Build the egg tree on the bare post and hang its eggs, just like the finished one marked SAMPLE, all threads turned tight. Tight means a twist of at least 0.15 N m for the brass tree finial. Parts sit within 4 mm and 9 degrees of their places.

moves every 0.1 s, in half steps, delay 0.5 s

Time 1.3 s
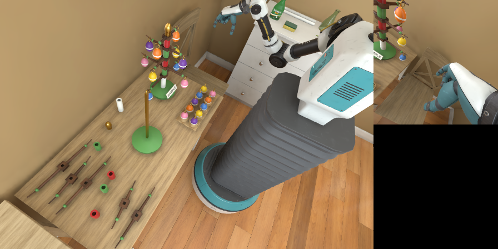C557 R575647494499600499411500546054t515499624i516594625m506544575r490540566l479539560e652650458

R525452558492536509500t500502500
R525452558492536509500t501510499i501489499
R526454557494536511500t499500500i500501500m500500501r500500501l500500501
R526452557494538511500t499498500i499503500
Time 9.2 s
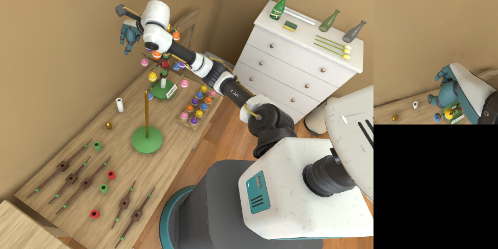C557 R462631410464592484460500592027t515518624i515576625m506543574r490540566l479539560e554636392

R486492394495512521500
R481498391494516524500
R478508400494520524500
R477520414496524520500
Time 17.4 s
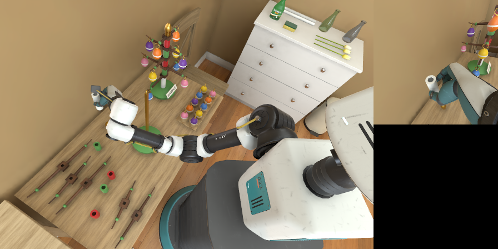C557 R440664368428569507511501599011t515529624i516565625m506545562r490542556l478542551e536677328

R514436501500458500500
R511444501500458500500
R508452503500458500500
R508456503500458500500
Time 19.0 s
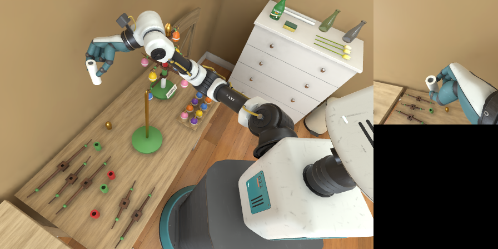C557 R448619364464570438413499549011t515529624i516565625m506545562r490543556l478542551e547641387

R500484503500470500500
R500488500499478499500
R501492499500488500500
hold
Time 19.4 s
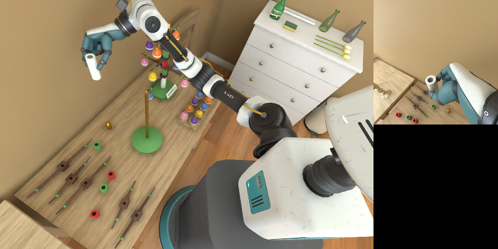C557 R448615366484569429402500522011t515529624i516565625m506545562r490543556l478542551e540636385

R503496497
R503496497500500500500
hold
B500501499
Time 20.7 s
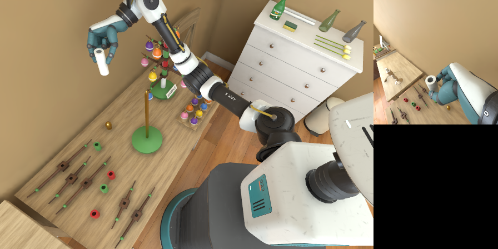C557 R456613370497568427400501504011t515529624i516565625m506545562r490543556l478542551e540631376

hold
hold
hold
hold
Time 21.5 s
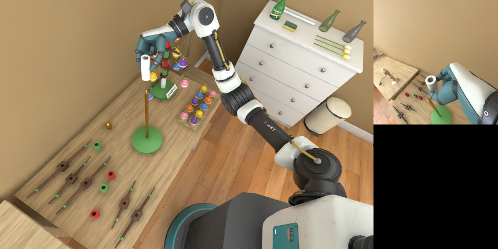C557 R487612369482568429403500525011t515529624i516565625m506545562r490543556l478542551e570631359

hold
hold
hold
hold
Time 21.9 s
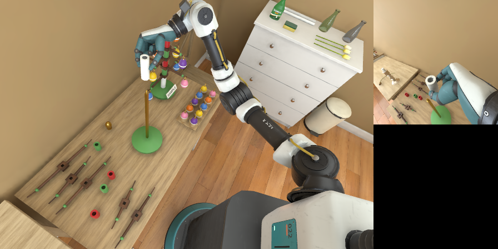C557 R487612368482568429403500524011t515529624i516565625m506545562r490543556l478542551e570631359

hold
hold
hold
hold
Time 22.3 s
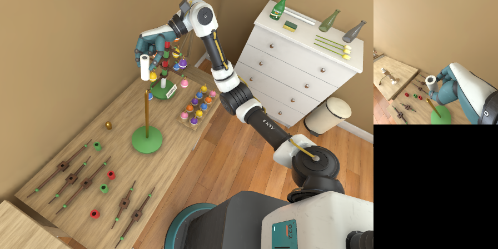C557 R487612369482568429403500524011t515529624i516565625m506545562r490543556l478542551e569631359

hold
R504496496
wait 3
R504498483
R506500468
R511502455
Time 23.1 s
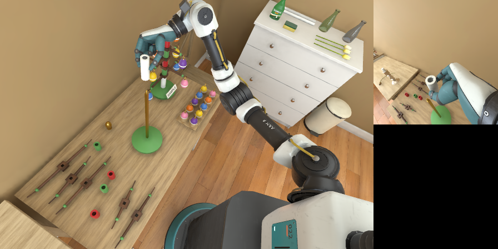C557 R487612369482568429403500524011t515529624i516565625m506545562r490543556l478542551e570631359

R513504451
R509512462499502501500
R505522479
R502530493
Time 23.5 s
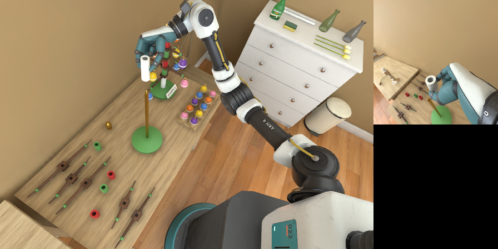C557 R488612367482568429403500524011t515529624i516565625m506545562r490543556l478542551e570631360

R503532497
R503536497
R503542497
R500564497
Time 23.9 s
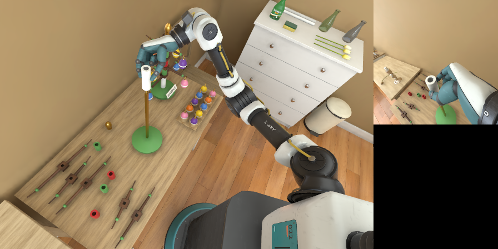C557 R489615359481568429403500525011t515529624i516565625m506545562r490543556l478542551e578636361

R500588497
R503606497
R503612497
R503612497
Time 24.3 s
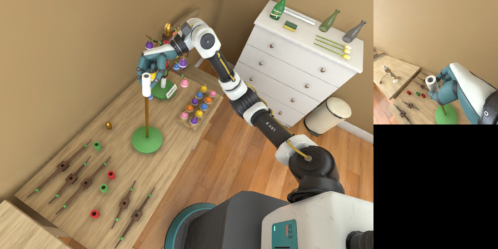C557 R489622359481568429403500525011t515529624i516565625m506545562r490543556l478542551e582638361

R500614497
R500616497
R502616496
R503614497
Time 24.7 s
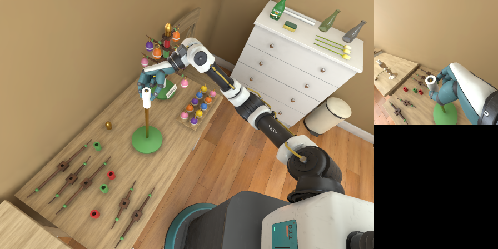C557 R489641359481568429403500525011t515529624i516565625m506545562r490543556l478542551e589643361

R503614497503500500500
R500612497
R500608497
R502590496
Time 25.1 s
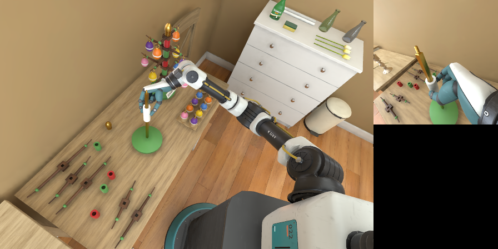C557 R489668359481567429403500525011t515529624i516565625m506545562r490543556l478542551e594654356

R503568497
R503544497
R501524499
R501508499
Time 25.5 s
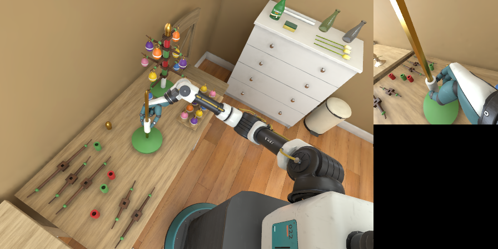C557 R489692359481568429403500525011t515529624i516565625m506545562r490543556l478542551e592663348

hold
hold
hold
hold
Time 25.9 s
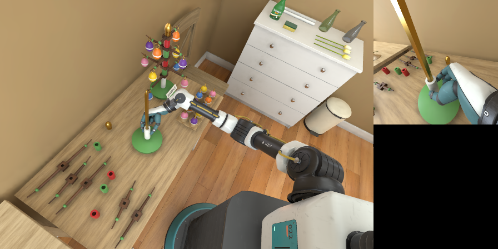C557 R489703359481568429403500525011t515529624i516565625m506545562r490543556l478542551e590666345

hold
Rt500506499i500495499
Rt499500500i500499500
Rt500498500i500502500
Rt500496500i500504500
Rt500489500i500511500m500499503r500499502l500499501
Rt500487500i500513500m500499507r500496504l501497503
Rt500491500i500509500m500499509r500499505l500499504
Rr500499503l500499503
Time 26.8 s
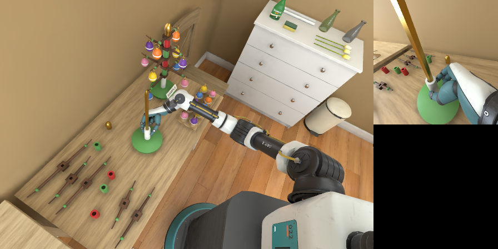C557 R489703359481568429403499525013t515527624i516566625m506545562r490543556l478542551e590666345

Rm500500505r500501505l501499505
hold
R501490501l501500504
R504482510m500500501r500500502l500500502
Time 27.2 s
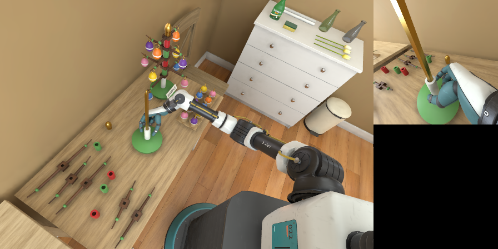C557 R489703359481568429403500525029t515517624i516577625m506543567r490541558l478540553e590666345

R510468523
R518454535500502500500r500499501
R531456534503508500500r500499501
R547476523507516499500
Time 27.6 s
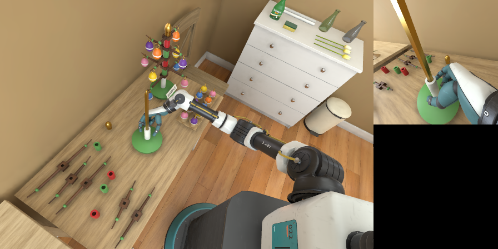C557 R489703359481568429403500525032t515514624i516579625m506543573r490541564l479539558e590666345

R564500500512522495500
R574514475515524492500
R566520442518516490500
R546524411519506488500
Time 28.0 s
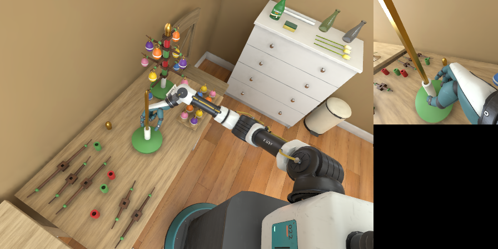C557 R492697365481568430403500526032t515514624i516579625m506543574r490541565l479539560e592663348

R522522392516502488500
R504514387513504491500
R491502390509510495500
R483492397507516499500
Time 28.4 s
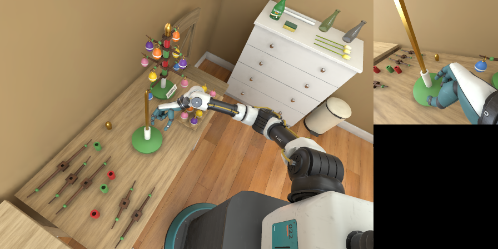C557 R505699362474576441409501541032t515514624i515579625m506543574r490540566l479539560e617654355

R482488417504518502500
R486488443503516503500
R492492467
hold
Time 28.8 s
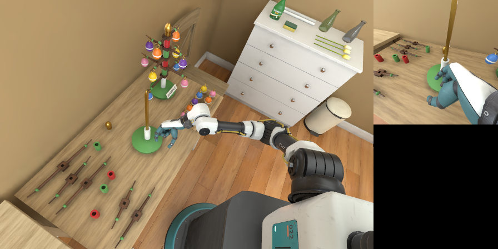C557 R508703343478583449410503543032t515514624i516579625m506543574r490540566l479539560e621663346

hold
R499498499500500500500
hold
hold
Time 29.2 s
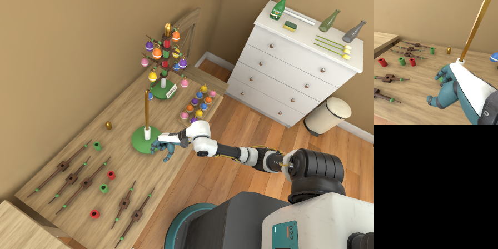C557 R505701328471584454415500553032t515514624i515579625m506543574r490540566l479539560e616681323

hold
hold
R499500499
hold
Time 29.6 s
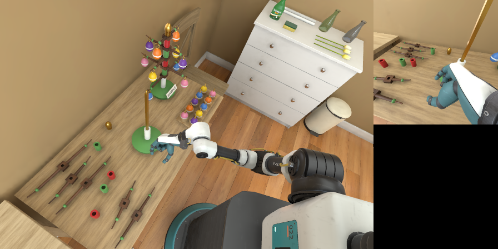C557 R504701328471584454416500553032t515514624i515579625m506543574r490540566l479539560e615683320

hold
R499498499
hold
hold
B500501500
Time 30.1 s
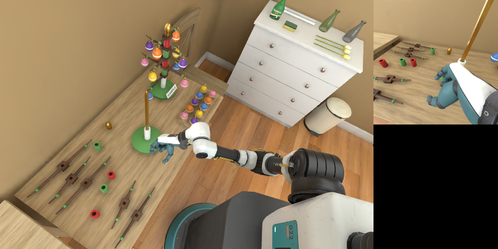C557 R504701328471584454415500553032t515514624i516579625m506543574r490540566l479539560e615683320

B505505500
B513514500
B522525499
B530534499
B536541499
B540546499
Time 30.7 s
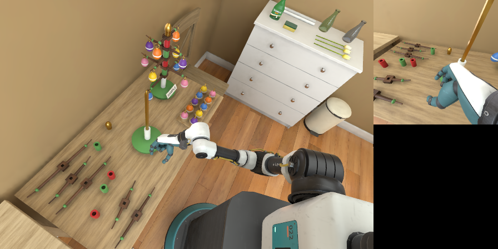C557 R504701327471584454415500553032t515514624i515579625m506543574r490540566l479539560e614683319

B541548499
B540546499
B537543499
B533537499
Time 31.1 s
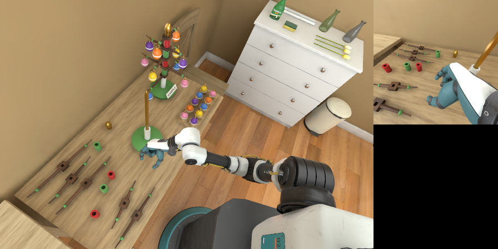C557 R488701317471584454416500554032t515514624i515579625m506543574r490540566l479539560e598684308

B526529499
B518520499
B508509500
hold
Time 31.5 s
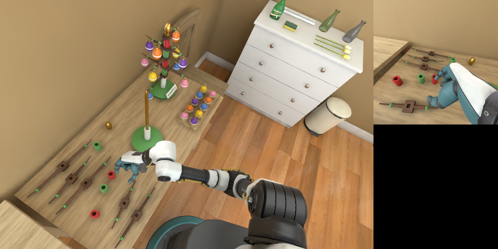C557 R469701304471584454416500554032t515514624i515579625m506543574r490540566l479539560e583683297

hold
hold
hold
hold
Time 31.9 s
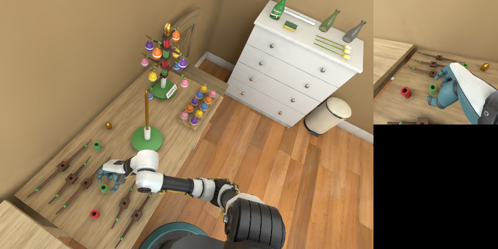C557 R456701295471584454416500554032t515514624i516579625m506543574r490540566l479539560e569683288

hold
hold
hold
R491498505
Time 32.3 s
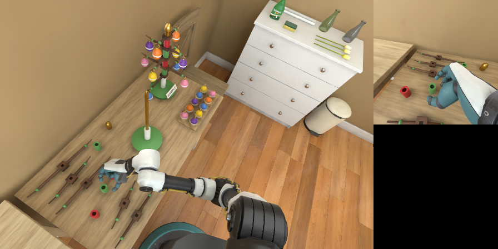C557 R458701296470584454416500554032t515514624i515579625m506543574r490540566l479539560e568683288

R477500510
R455504524
R434508537
R418510549
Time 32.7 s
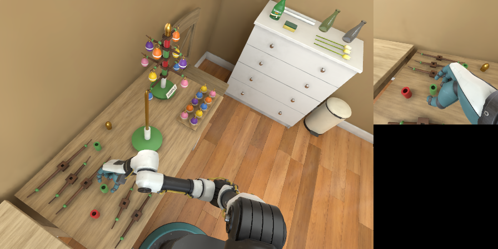C557 R457701296471584454416500554032t515514624i515579625m506543574r490540566l479539560e568683287

R410510553
R406510554
R406510554
R406512554
